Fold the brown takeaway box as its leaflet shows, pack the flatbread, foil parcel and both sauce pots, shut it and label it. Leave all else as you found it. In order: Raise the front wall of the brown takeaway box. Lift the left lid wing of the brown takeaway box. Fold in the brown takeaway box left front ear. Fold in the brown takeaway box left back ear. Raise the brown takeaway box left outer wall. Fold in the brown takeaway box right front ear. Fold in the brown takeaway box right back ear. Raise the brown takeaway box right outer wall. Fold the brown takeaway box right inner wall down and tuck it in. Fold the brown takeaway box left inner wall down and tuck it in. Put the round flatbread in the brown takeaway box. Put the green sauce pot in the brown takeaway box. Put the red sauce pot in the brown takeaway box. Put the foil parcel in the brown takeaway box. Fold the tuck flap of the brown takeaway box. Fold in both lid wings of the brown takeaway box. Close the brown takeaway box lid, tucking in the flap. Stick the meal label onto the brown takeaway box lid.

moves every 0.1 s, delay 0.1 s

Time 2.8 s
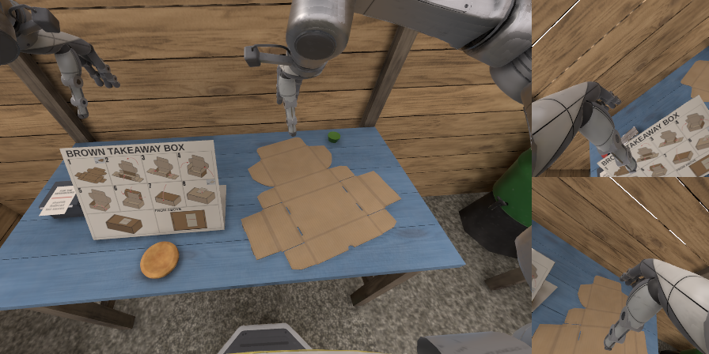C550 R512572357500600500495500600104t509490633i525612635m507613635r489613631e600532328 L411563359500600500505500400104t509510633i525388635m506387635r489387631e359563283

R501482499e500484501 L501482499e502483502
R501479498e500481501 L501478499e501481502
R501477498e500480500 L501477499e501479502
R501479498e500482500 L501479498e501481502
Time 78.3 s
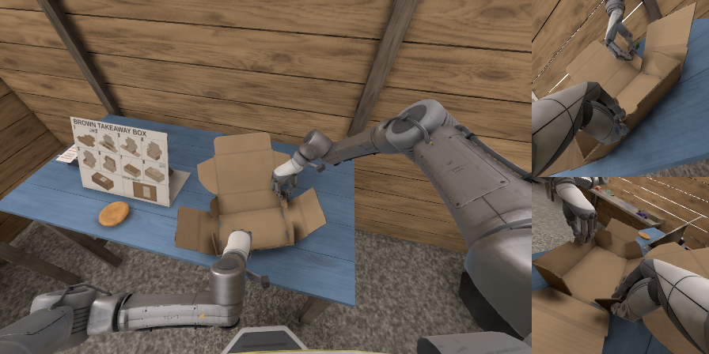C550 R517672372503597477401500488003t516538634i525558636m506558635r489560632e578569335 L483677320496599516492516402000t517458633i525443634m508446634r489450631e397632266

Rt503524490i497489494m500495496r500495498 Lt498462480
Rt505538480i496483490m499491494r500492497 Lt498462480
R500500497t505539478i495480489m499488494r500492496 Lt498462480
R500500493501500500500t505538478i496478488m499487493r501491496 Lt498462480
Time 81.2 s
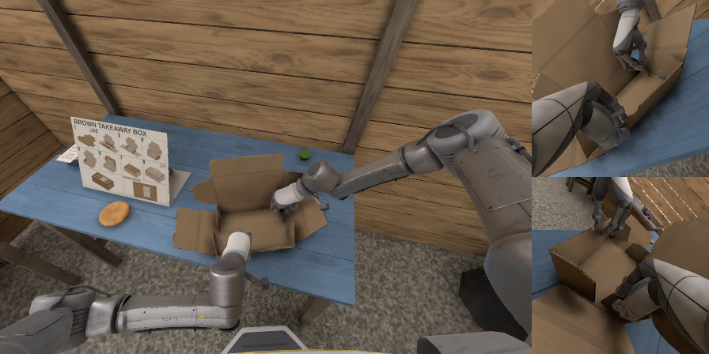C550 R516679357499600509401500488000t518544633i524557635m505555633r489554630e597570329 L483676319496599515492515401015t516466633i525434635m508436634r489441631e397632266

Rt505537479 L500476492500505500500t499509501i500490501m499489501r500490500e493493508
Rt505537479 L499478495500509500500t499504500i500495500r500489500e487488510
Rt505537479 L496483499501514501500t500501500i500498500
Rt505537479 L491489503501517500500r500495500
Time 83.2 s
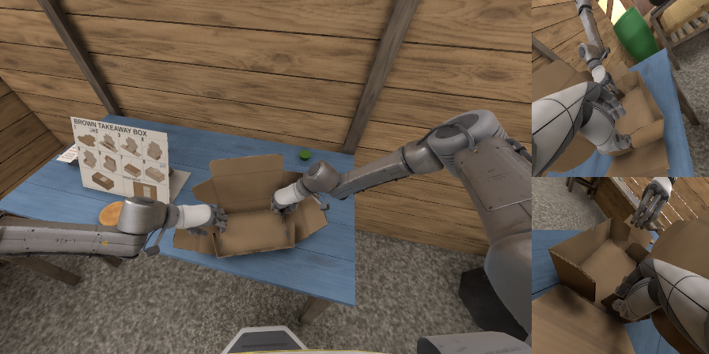C550 R516679357499600509401500488000t518544633i524557635m505555633r489554630e597570329 L458662330515598515406519472038t514476634i525422635m507422635r489422631e360572284

Rt505537479 L496499503500506500500
Rt505537479
Rt505537479
Rt505537479
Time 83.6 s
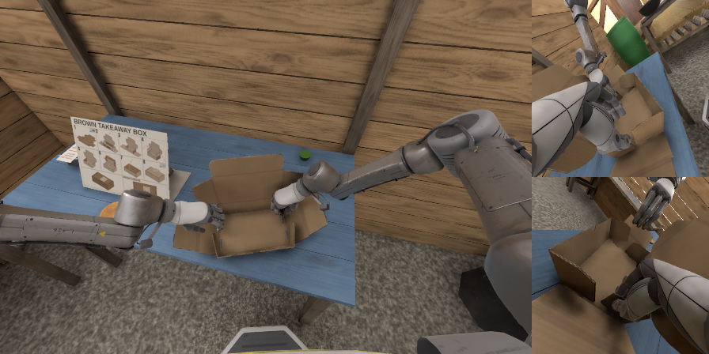C550 R516679357499600509401500488000t518544633i524557635m505555633r489554630e597570329 L456661332517598514404519482038t514476634i525422635m507422635r489422631e361567287

Rt505537479 L500500500
Rt505537479 Lr500509501
Rt505537479 Lr499517495
Rt505537479 Lr499517494
Rt505537479 Lr500516493
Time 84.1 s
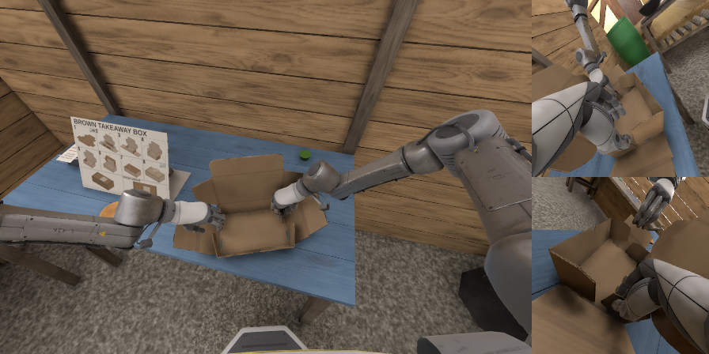C550 R516679357499600509401500488000t518544633i524557635m505555633r489554630e597570329 L456661332517598514404519481038t514476634i525422635m507422635r488431631e361567287

Rt505537479 Lr501515492
Rt505537479 Lr501515491
Rt505537479 Lr501514490
Rt505537479 Lr500512489
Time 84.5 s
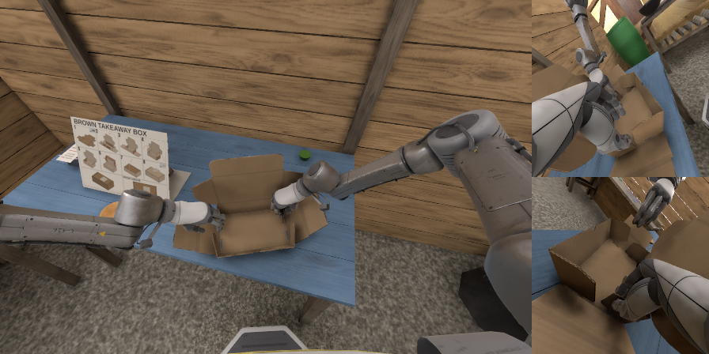C550 R516679357499600509401500488000t518544633i524557635m505555633r489554630e597570329 L456661332517598514404519481038t514476634i525422635m507422635r489451620e361567287

Rt505537479 Lr500508491
Rt505537479 Lr500505493
Rt505537479 Lr500502494
Rt505537479 Lr500501494
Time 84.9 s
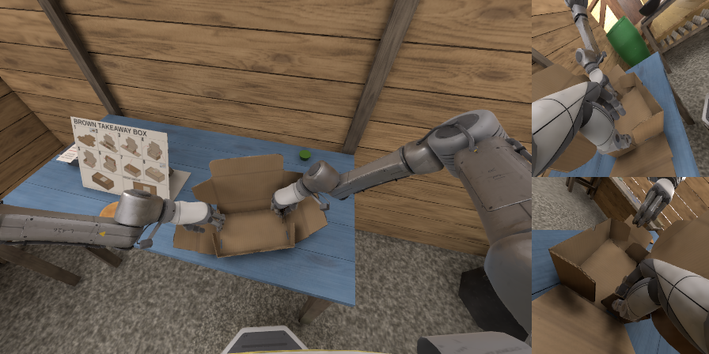C550 R516679357499600509401500488000t518544633i524557635m505555633r489554630e597570329 L456661332517598514404519481038t514476634i525422635m507422635r489464607e361567287

Rt505537479
Rt505537479
Rt505537479
Rt505537479 L502500500
Rt505537479
Rt505537479
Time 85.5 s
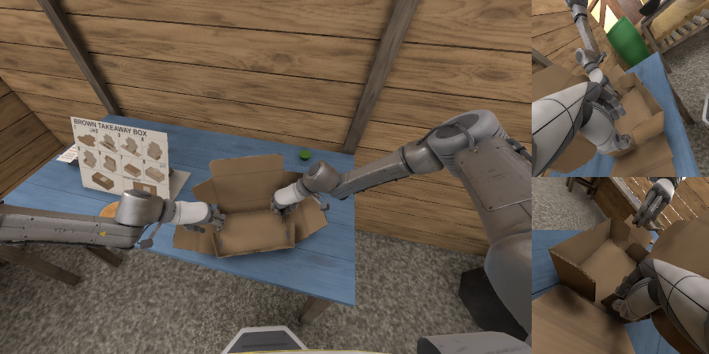C550 R516679357499600509401500488000t518544633i524557635m505555633r489554630e597570329 L456661332517598514404519481038t514476634i525422635m507422635r489465602e361567287

Rt505537479
Rt505537479
Rt505537479 L501501499
Rt505537479 L502510499501501500500
Rt505537479 L502519498
Rt505537479 L501523499501501501500
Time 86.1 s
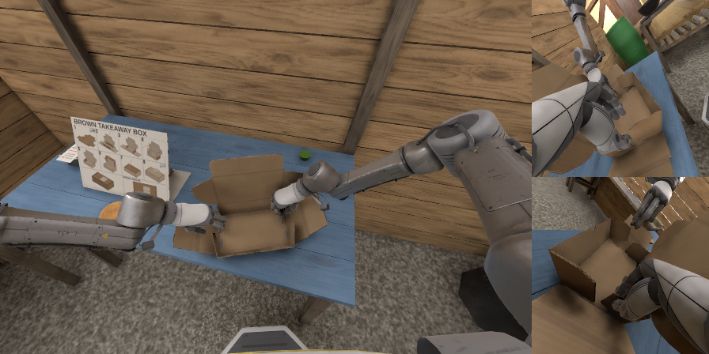C550 R516679357499600509401500488000t518544633i524557635m505555633r489554630e597570329 L456664332517598514403519482038t514476634i525422635m507422635r489465602e362569287

Rt505537479 L501521499
Rt505537479 L501516499
Rt505537479 L500510500
Rt505537479
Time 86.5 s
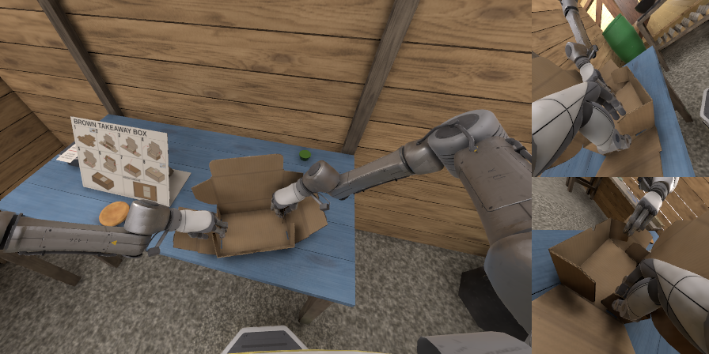C550 R516679357499600509401500488000t518544633i524557635m505555633r489554630e597570328 L456673331516598515403519483038t514476634i525422635m507422635r489465602e363577287

Rt505537479 L501501500
Rt505537479
Rt505537479
Rt505537479 Lt501493500i500507500m500507500
Rt505537479 Lt504478499i501511500m500513498
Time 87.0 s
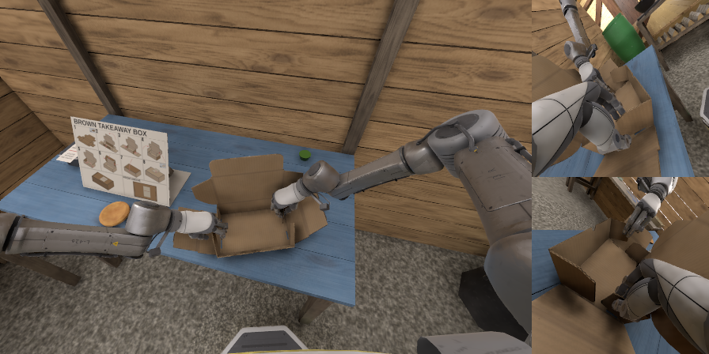C550 R516679357499600509401500488000t518544633i524557635m505555633r489554630e597570329 L456673331516598515403519483038t514476634i525422635m507422635r489465602e364578286

Rt505537479 Lt504475497i499518495m499517493
Rt505537479 Lt504476495i498517494m499517492
Rt505537479 Li497517493m499515492
Rt505537479 Lt503485495i498516493m499513493
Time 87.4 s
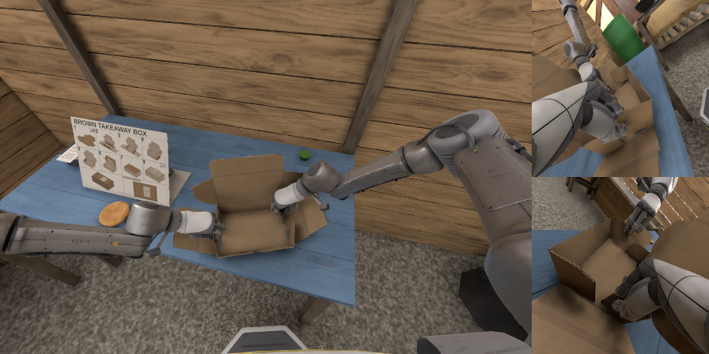C550 R516679357499600509401500488000t518544633i524557635m505555633r489554630e597570329 L456674331516598515403519483000t518455633i525439632m506440630r489465602e364578286

Rt505537479 Lt505476491i498516492m499514491
Rt505537479 Lt506469486m499514490
Rt505537479 Lt507468485m499514490
Rt505537479
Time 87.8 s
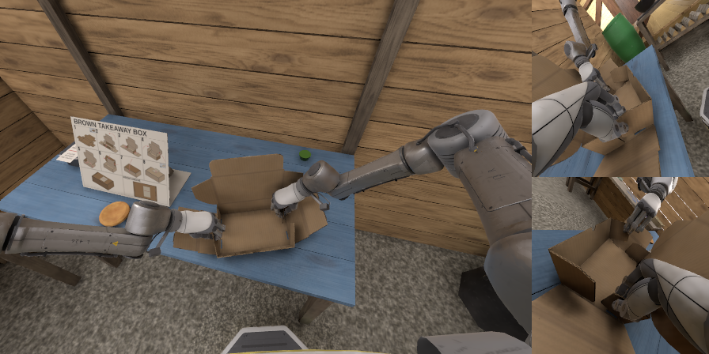C550 R516679357499600510401500488000t518544633i524557635m505555633r489554630e597570329 L456673331516598515403518483000t518455634i526441632m508442629r489465602e364578286

Rt505537479 Lm497516489
Rt505537479
Rt505537479
Rt505537479 L501500501
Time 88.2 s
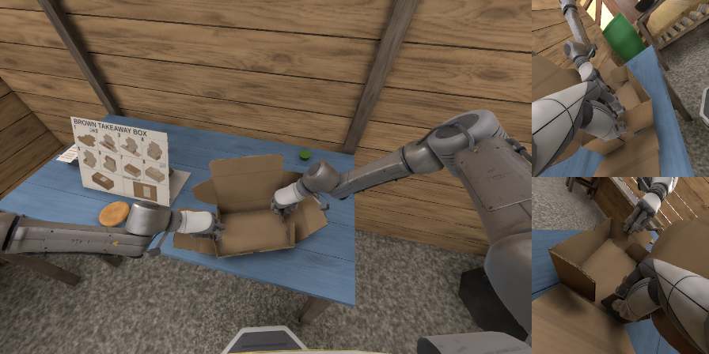C550 R516679357499600510401500488000t518544633i524557635m505555633r489554630e597570329 L456673331516598515403518483000t518454634i527440632m506442629r489465602e364578287

Rt505537479 L503503505498501499500
Rt505537479 L504506510495501498500
Rt505537479 L505509512494501498500
Rt505537479 L505511511494501499500
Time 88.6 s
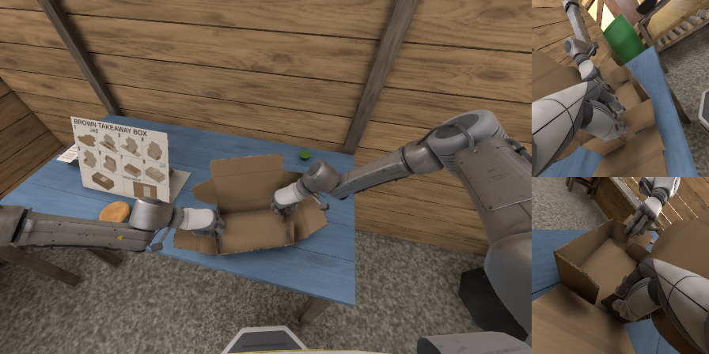C550 R516679357499600510401500488000t518543633i524557635m505555633r489554630e597571329 L457675334518598510403519483000t518454634i526441632m505441630r489465602e366577290

Rt505537479 L504511509494501499500
Rt505537479 L503512508494502499500
Rt505537479 L501511506496501499500
Rt505537479 L501510503498500500500
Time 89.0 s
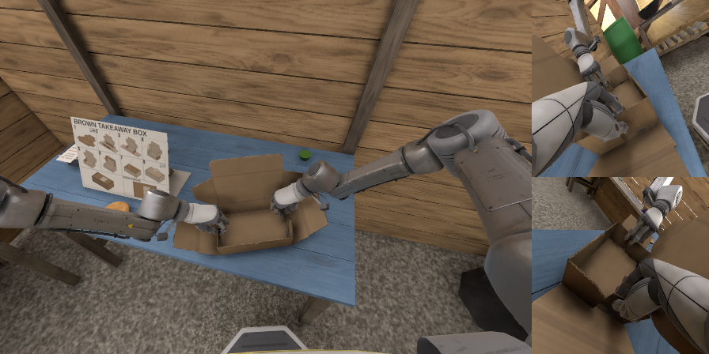C550 R516679357499600510401500488000t518544633i524557635m505555633r489554630e597571328 L459679338519598500403519483000t518454634i526441631m505440631r489465602e372576299

Rt505537479 L500509501499500500500
Rt505537479r500497499 L499509501r501499503
Rt505537479 Lr501498506
Rt505537479 Lr501497507
Rt505537479 L498509501r500495508
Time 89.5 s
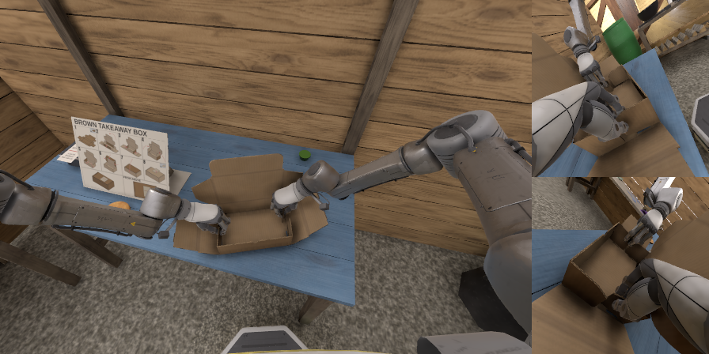C550 R516679358499600510401500488000t518544633i524557635m505555633r489554630e597571329 L459679339520598499403519484000t518454634i526442631m505440631r489466599e374576301

Rt505537479 Lr499493509
Rt503529486i497482491m501492496
R503505498t501510497i499494498m500497499r500499500
R504503497499501499500t500499500i500501500m499500500r500501500
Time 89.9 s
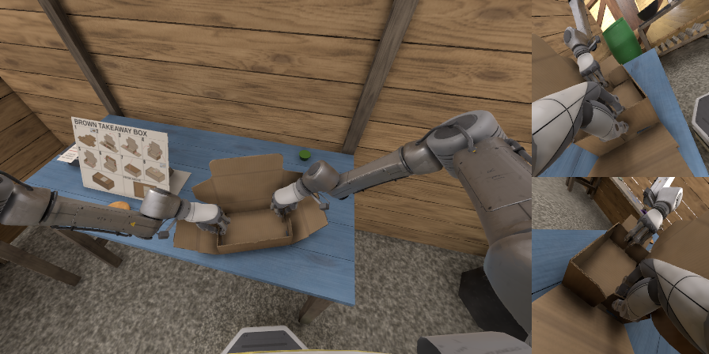C550 R516679358499600510401500488000t517543633i524557635m506555633r489554630e597571329 L459679339519598500403519484000t518454634i526442631m505440631r490466602e374576301

R504501497m499500500
R504499497499501500500i500501500m500501500r500501500
R503496499t500500499i500501500 Lr499499499
R501492499t500498499i500503499m500502499r500503500
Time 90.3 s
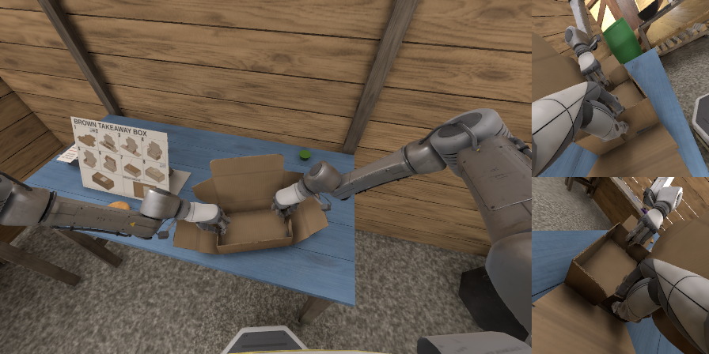C550 R518679356499600509401500490001t517541633i524559636m505557634r489556631e598570329 L459679339519598500403519484000t518454634i526442631m505440631r490466602e373576300

R500484499t499494500i500508500m500508500r500505499 Lr498499499
R500475499t498489501i500511500m501513501r500514500 Lr499498503
R503469497499500500500t498488501i501512500m501514501r500511500 Lr500496507
R507467493498500499500t498488501i501512500m501512501r500512501 Lr501495509
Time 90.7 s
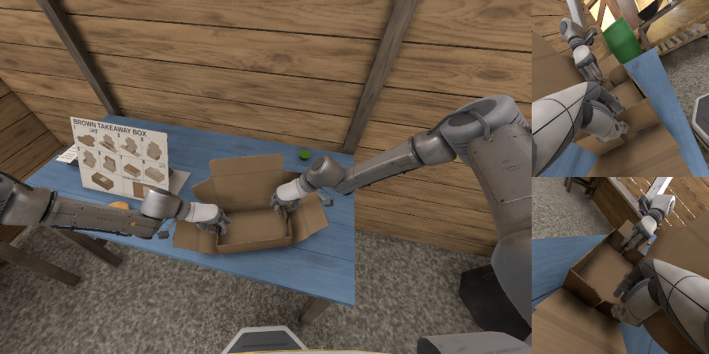C550 R518671356499600509401500490019t516533633i524568635m505567635r489566631e599564329 L459679339519598499403519484000t518454634i526442631m505440631r488466598e373576300

R515467487496500498500t498489500i501512500m501511500r500513501
R523469482494500497500t498489500i500511500m501511500r500514501
R531475483495500497500t499492500i500508500m501509500r500512500
R539482488496500498500
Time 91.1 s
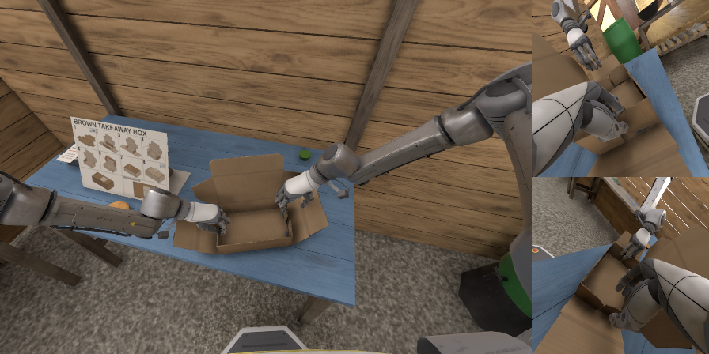C550 R524658351502600505401502490044t514521634i525581635m506580635r489580632e604548328 L459679339519598500403519484000t518454634i526442631m505440631r489466601e374576300

R546490496
R551497503498500499500i500501500
R553500506
R552502507
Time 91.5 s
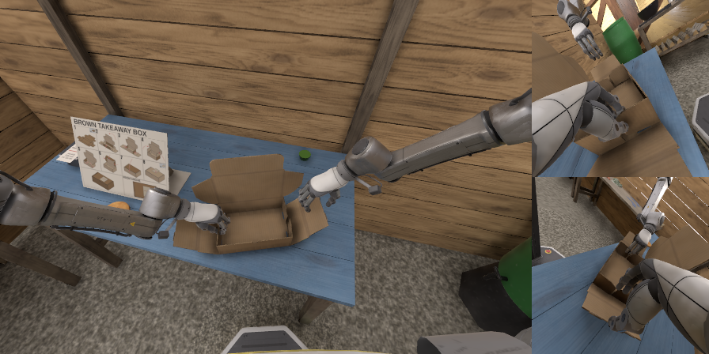C550 R546653349503600501401504490053t513516634i525585635m507585635r489587631e616541320 L458679339519598500403519484000t518454634i526442631m505440631r489466601e373576300

R545509506
R536518505
R523531504
R511540502
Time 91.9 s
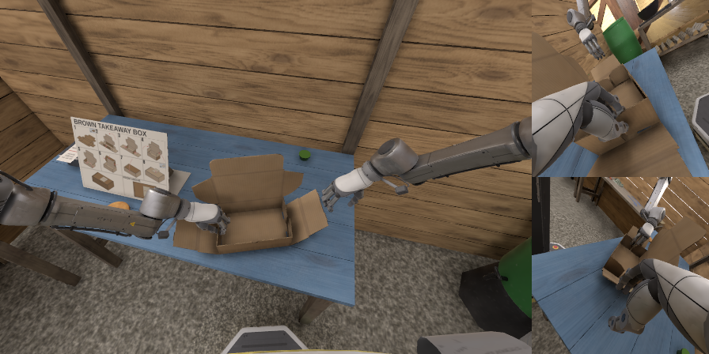C550 R564658351503600500401503490053t513516634i525585635m507585635r489587631e625544312 L458679339519598500403519484000t518454634i526442631m505440631r489466601e373576301

R502537501
R497528499
R490511498
R480498496
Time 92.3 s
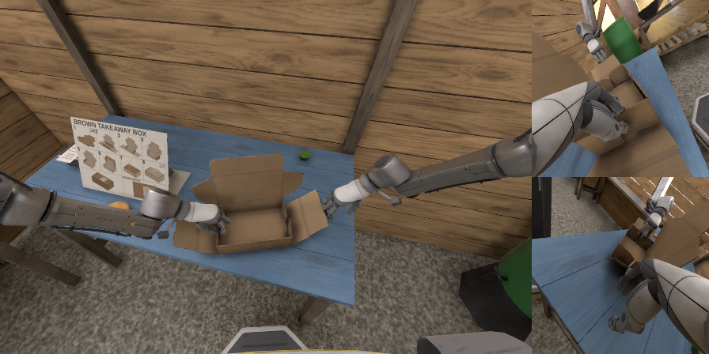C550 R566672351503600500401503490051t513516634i525585635m507581635r489587631e624556313 L458679339519598500403519484000t518454634i526442631m505440631r489466601e373576300

R469491495m500506500
R463487494m500508501
R463483495500499498500
R464484494
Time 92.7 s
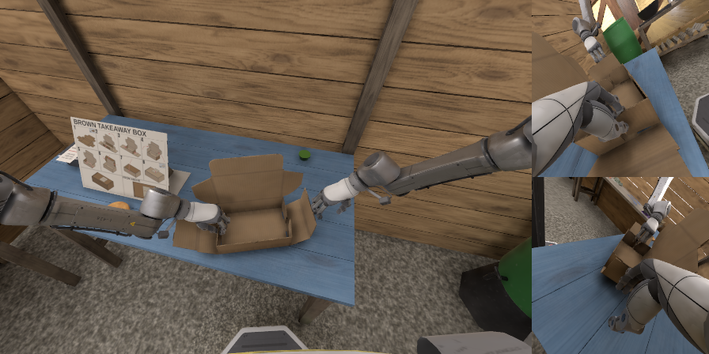C550 R554667350502600501401502490054t513516634i525585635m507587635r489587631e622554315 L458679339519598500403519484000t518454634i526442631m505440631r489466601e373576300

R464487494499500502500
R465490495499500505500
R466495495499500508500
R469498495499500509500m500500499
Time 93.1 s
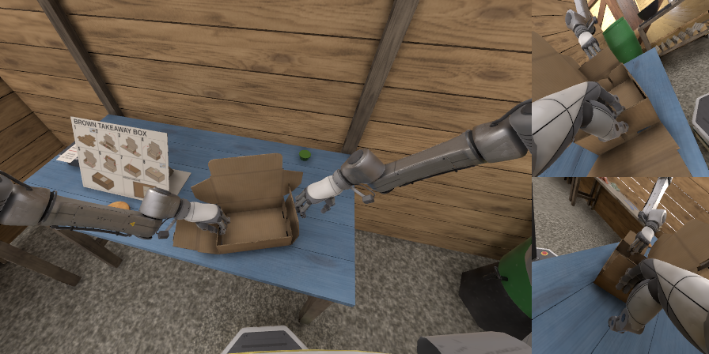C550 R539662347497600499401497490055t513516634i525585635m507588636r489587631e617552320 L458679339519598500403519484000t518454634i526442631m505440631r489465601e373576300

R476500497500500508500
R484501498500500506500m499500500
R492501499
R497500499m500502501
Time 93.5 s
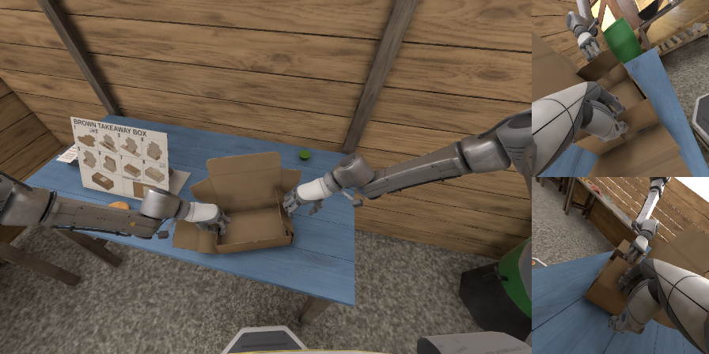C550 R530662346487599499401487490053t513516634i525585635m506584635r489587631e616559319 L458679339519598500403519484000t518454634i526442631m505440631r489466601e373576300

hold
Rm500504501
R499501500500500502500m500504501
R498505500499500508500
R497509500498500513500m501504500
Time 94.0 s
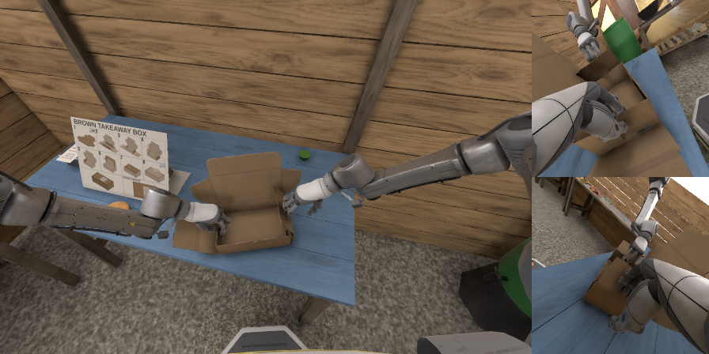C550 R529662346485599499402485490053t513516634i525585635m506584635r489587631e617561318 L458679339519598500403519484000t518454634i526442631m505440631r489466601e373576300

R497511500498500516500
R495511500499501516500m501505500
R491512499499501512500i500504501
R487511499500500507500
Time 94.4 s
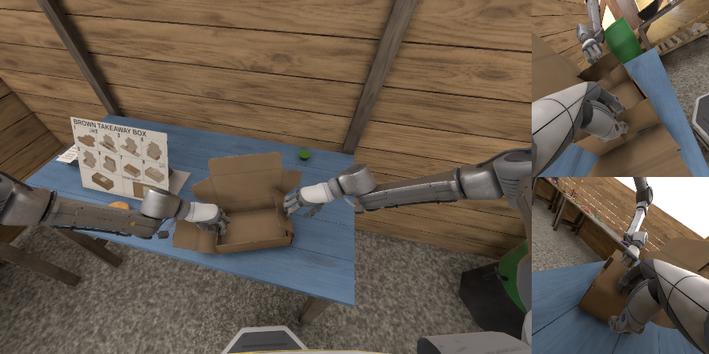C550 R527666346464593496407464491051t513516634i525582635m507584635r489587631e621576311 L458679339519598500403519484000t518454634i526442631m505440631r489465601e373576300

R483509498500500501500i500505501m500504501
R479508497501501496500m499504501
R477506497501500492500i500508501m499502501
R479504497501500490500i500507500m500498500
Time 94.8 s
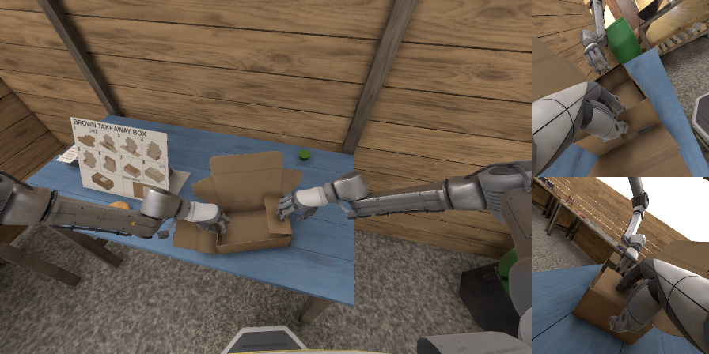C550 R521669346460592496409460491054t513516634i525583635m507589636r489587631e618583311 L458679339519598500403519484000t518454634i527442631m505440631r489465601e373576301

R485502498501500491500i500504500m500496500
R491501499501500493500i500498500
R496501500
Rt500505500i500498500r500497500
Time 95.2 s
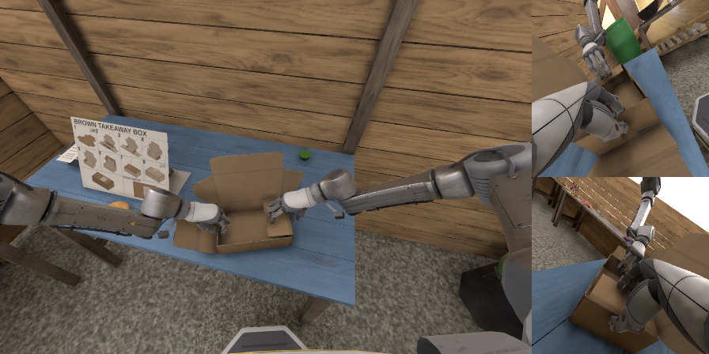C550 R515670345471596497405471491056t513515634i525589636m506585635r489587631e613578317 L459679339519598500403519484000t518454634i527442631m505440631r489465601e374576301

R499500500t501511499i500497499m500498499r500496500
Rt501514498i500496499
Rt501510499i500498500m500498500
R498501500500500499500t501514498i500496500m500495500r500498500
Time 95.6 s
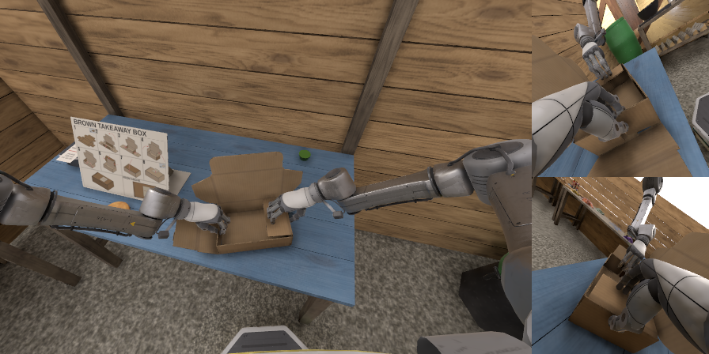C550 R515670345472596498404472491052t513517634i525585635m506585635r489584631e612578318 L458679339519598500403519484000t518454634i526442631m505440631r489465601e373576301

R498505504500499495500t502528494i499489499m500491499
R498508508501497492500t504543487i499480496m500486497
R497510509501496490500t504542486i499482496
R496510509501497490500t504539484i499481494m500487497r500498500
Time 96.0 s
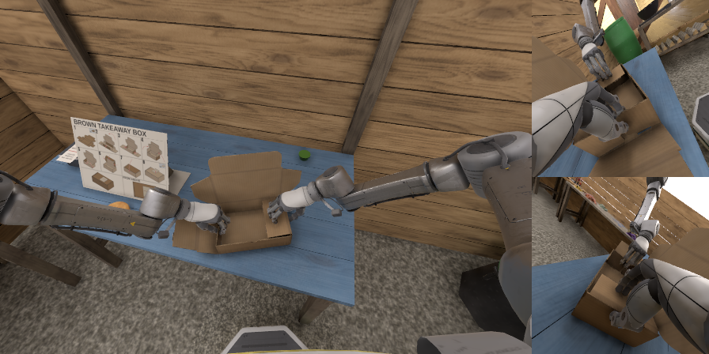C550 R515672347478598498403478489033t515528632i524576635m507578634r489581631e608575321 L458679339519598500403519484000t518454634i526442631m505439631r489465602e373576301

R496510507501497490500t501524491i499484496m499489498r500495500
R497510506501497490500t498509498i499490498m500493500r500492500
R498512503501498491500t496496504i499498500m500499501r500493500
R499514503502499491500t495490505i500503501m500503502
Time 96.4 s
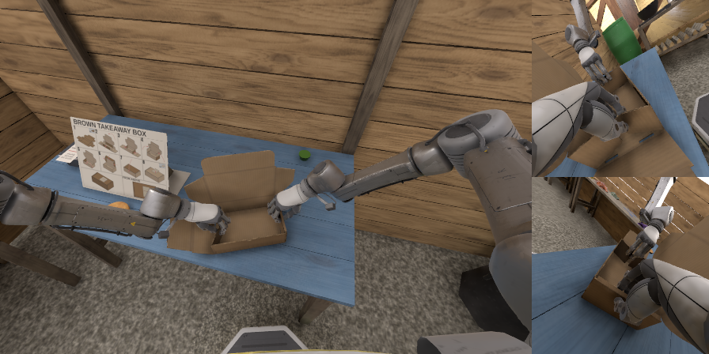C550 R516675350493600499402492484004t519547627i525567633m506568632r489577631e599569328 L458679339519598500403519484000t518454634i527443631m505439631r489463604e373576301

R501514502501500491500t495493504i500501501m500499501r500496500
R502511501501500491500t498497502i500500501m500498501r500494500
R503510499502500492500t498487502i501505502m500505501r500503500
R503508500502500493500t498487501i501508501m500508501r500507500
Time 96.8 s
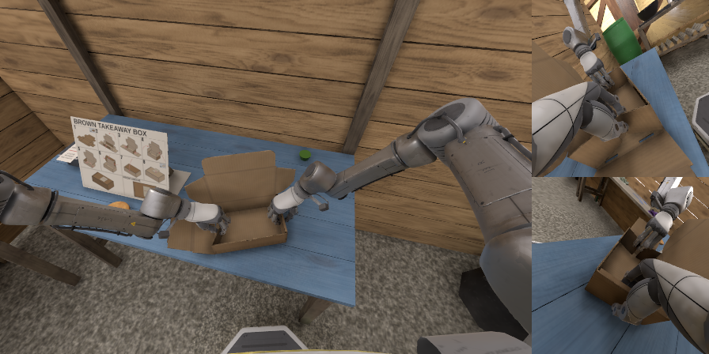C550 R517681350505600500402505484015t517539633i524570634m507570635r489570631e590566332 L459679339519598500403519484000t518454634i527443631m505439631r489463604e374576300

R502505500i501508501m500508501r500508499
Rm500505500
Rm500502500r500502500
Ri499500500m500500499r500500501 L500499500500500500500
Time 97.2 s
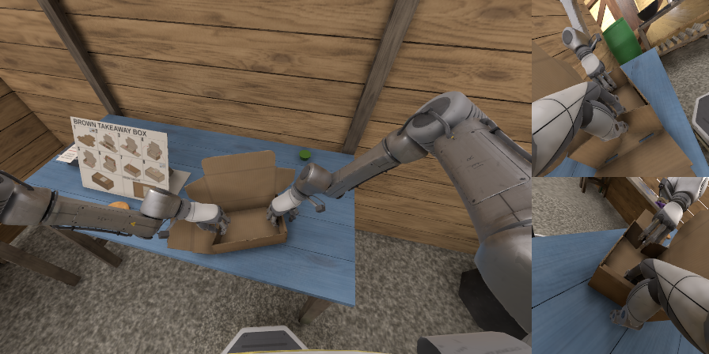C550 R517683351512599502402512484037t515526634i526579636m507579636r489578631e586564334 L459679339519598500403519484000t518454634i527443631m505439631r489463604e374576300

Ri499499499m500498499r500498500
Ri499498499 L501501499r501504495
Ri500497499m500497500r500498500 Lr501505492
Ri500497500 Lr501506490
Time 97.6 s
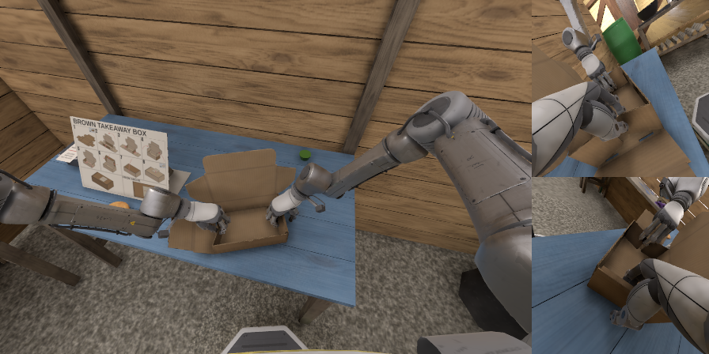C550 R518683350512599502402512484037t514526634i525579635m507579635r489578631e586564333 L459679339519598500403519484000t518454634i527442631m505439631r489463605e374575300

Ri500497500m500497500 L501501498r500503495
Ri500497500m500497500r500499500 L501502498r500500502
R502499499 L500505497r499497505
R503500499i500497500m500497500 L500509496499499499500
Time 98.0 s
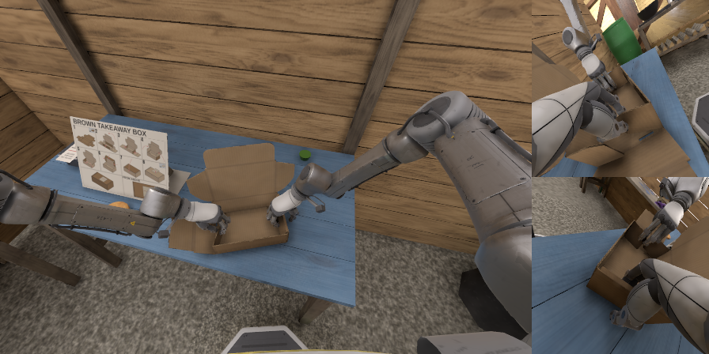C550 R517683350512599502402512484035t514525634i525577635m507577635r489577632e586564333 L459679339519598499403519484000t518454634i527442631m505439631r490468597e374575300

R502501500501500499500 L500508496
R502502500501500498500 L500505497
R501502500
R500501500500500499500
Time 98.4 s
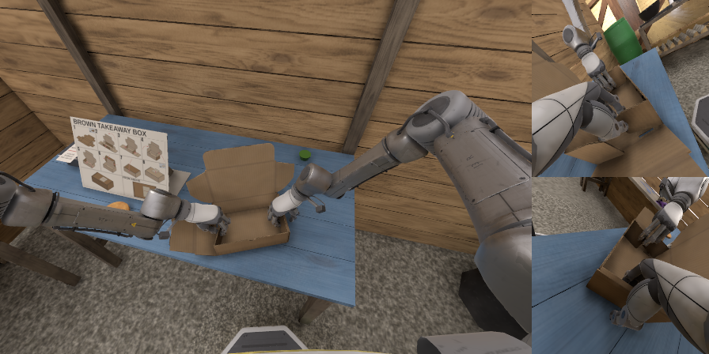C550 R518684350513599503402513484034t514525634i525575636m507576636r489577632e586564334 L459680338520598498403520483000t518453633i527442631m505439631r489465601e374577300

R501501499
R501500499i500500499
Ri500499500r500498500
Rt501503500i500500501r500495500
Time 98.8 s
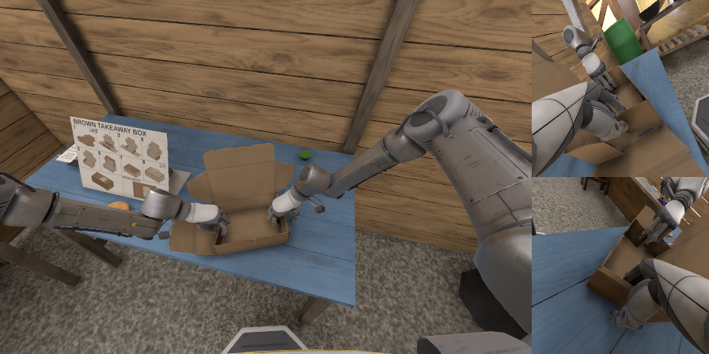C550 R518684351514599502402514484033t514526634i525575635m507575636r489577632e585564334 L459680338520598498403520483000t518453633i527442631m505439631r489465601e374577300

Rt501504501i500501501r500495500
Ri500501500r500499500
Rt501504500
Rt501505500
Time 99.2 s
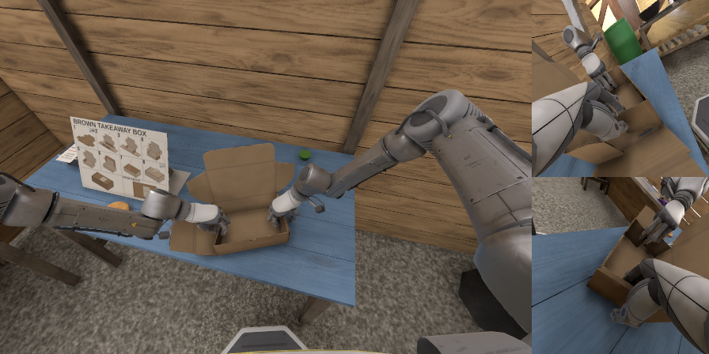C550 R518684350514599503402514484030t515529635i525576636m507575635r489574632e585564334 L459680338520598498403520483000t518453633i527442631m505439631r489465601e374577300

Rt501505500
Rt501504500
Rt501504500
Rt501504500
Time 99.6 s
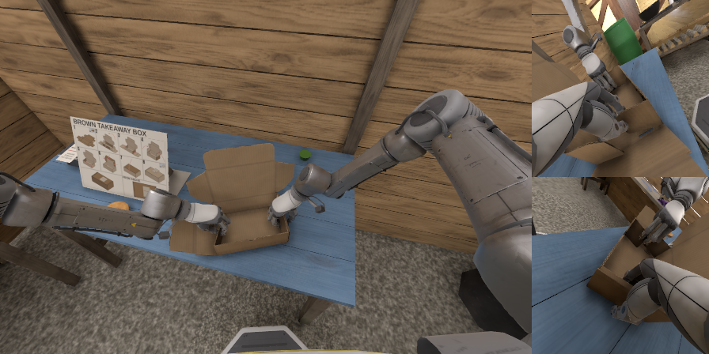C550 R518684350514599503402514484025t516535634i525576636m507575636r489575632e585564334 L459680338520598498403520483000t518453633i527442631m505439631r489465601e374577300

Rt501504500
Rt501504500
Rt501504500
hold
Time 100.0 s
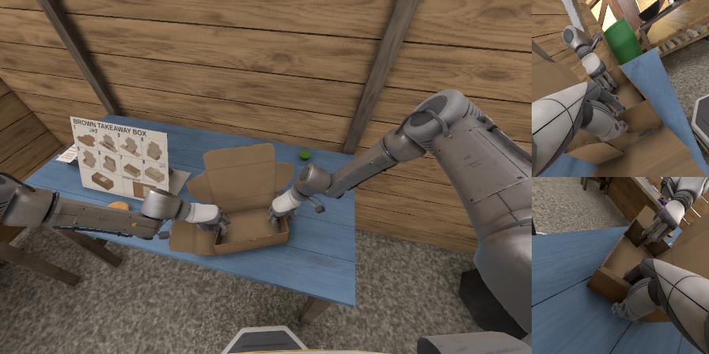C550 R518684350514599503402514484020t517540634i525576636m507575636r489575632e585564334 L459680338520598498403520483000t518453633i527442631m505439631r489465601e374577300

Rt501504500
hold
Rt501503500
Rt500502499i500497499m500498499r500498499
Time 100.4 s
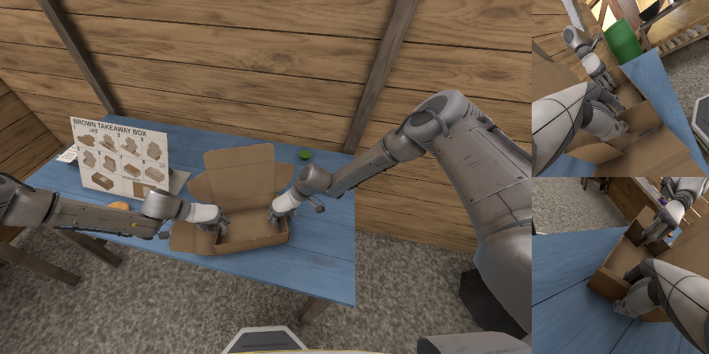C550 R518684350514599503402514484015t517544634i525576636m507575636r489575632e585564334 L459680338520598498403520483000t518453633i527442631m505439631r489465601e374577300

Rt501514494i499490497m500495498r500497499
Rt503527486i498482495m500490497r500495499
Rt505536477i498477492m499487495r500494498
Rt504533479r500495499
Rt504532480i498481493m499490496r500495499
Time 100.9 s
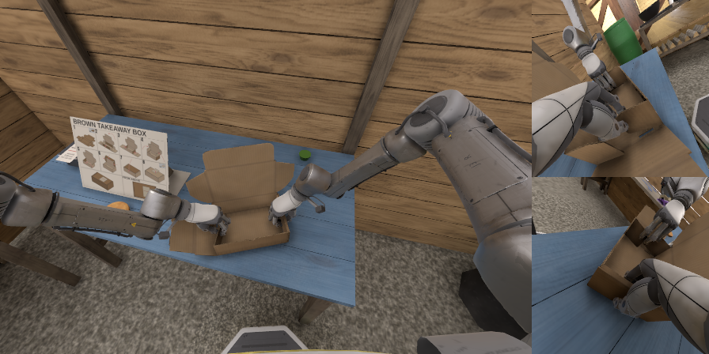C550 R518684351514599503402514484004t519550632i524570634m507571634r489572631e585564334 L459680338520598498403520483000t518453633i527442631m505439631r489465601e374577300

Rt503532480
Rt503532480r500495499
Rt503532480
R500499499500500501500t503532480r500494498
R500499499500500502500t503532480
R501499499500501503500t503532480
